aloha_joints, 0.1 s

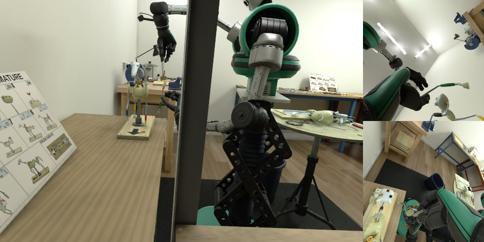R joints 122 11 -113 80 -59 104 -18, 433 -19 1180, -4 25 -97, -23 -94 -24, 4, tips 15 37 124, 24 56 126, 6 56 125, -10 43 56, -22 42 51. L joints 4 22 -45 86 3 53 -61, 414 -20 999, 89 -27 36, 43 77 -47, 15, tips 15 -33 124, 24 -63 125, 6 -62 124, -10 -40 65, -21 -39 59. Torso joints 368. Base. Camera 177 1103 1190, 12 -96 -26, -99 -15 7
[0.076, 0.379, -0.793, 1.495, 0.051, 0.933, -1.066, 0.16, 0.015, -0.033, 0.124, 0.024, -0.063, 0.125, 0.006, -0.062, 0.124, -0.010, -0.040, 0.065, -0.021, -0.039, 0.059, 2.122, 0.191, -1.973, 1.401, -1.027, 1.818, -0.321, 0.04, 0.015, 0.037, 0.124, 0.024, 0.056, 0.126, 0.006, 0.056, 0.125, -0.010, 0.043, 0.056, -0.022, 0.042, 0.051, 0.368, 0.000, 0.000, 0.000]

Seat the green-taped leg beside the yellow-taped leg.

[0.098, 0.367, -0.792, 1.483, 0.051, 0.920, -1.056, 0.11, 0.016, -0.038, 0.122, 0.023, -0.061, 0.124, 0.006, -0.060, 0.124, -0.010, -0.041, 0.064, -0.021, -0.039, 0.058, 2.122, 0.191, -1.973, 1.401, -1.027, 1.818, -0.321, 0.00, 0.016, 0.052, 0.119, 0.022, 0.046, 0.121, 0.006, 0.049, 0.122, -0.011, 0.044, 0.056, -0.022, 0.042, 0.051, 0.368, 0.000, 0.000, 0.000]
